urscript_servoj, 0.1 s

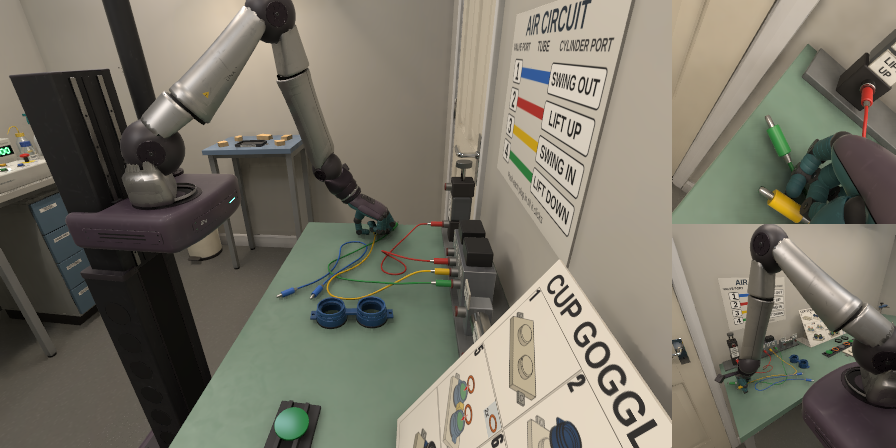R joints -34 50 6 112 -126 27 154, 464 263 -5, 0 2 -100, 100 8 0, 14, tips 17 26 106, 17 67 107, 7 44 74, -10 40 66, -22 39 60. Torso joints 757. Base. Camera 585 -603 454, -23 87 -43, 97 22 -7
servoj([-0.5847, 0.8812, 0.1034, 1.9622, -2.1910, 0.4766, 2.6867])
rq_move(217)
set_thumb([0.017, 0.026, 0.106])
set_index([0.017, 0.067, 0.107])
set_middle([0.007, 0.044, 0.074])
set_ring([-0.010, 0.040, 0.066])
set_little([-0.022, 0.039, 0.060])
set_torso([0.757])
set_base([0.000, 0.000, 0.0000])

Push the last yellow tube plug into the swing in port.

servoj([-0.5835, 0.8873, 0.1050, 1.9591, -2.1937, 0.4769, 2.6888])
set_index([0.017, 0.068, 0.107])
set_middle([0.007, 0.044, 0.073])
set_ring([-0.010, 0.041, 0.066])
set_little([-0.021, 0.039, 0.060])
set_base([0.000, 0.000, 0.0001])
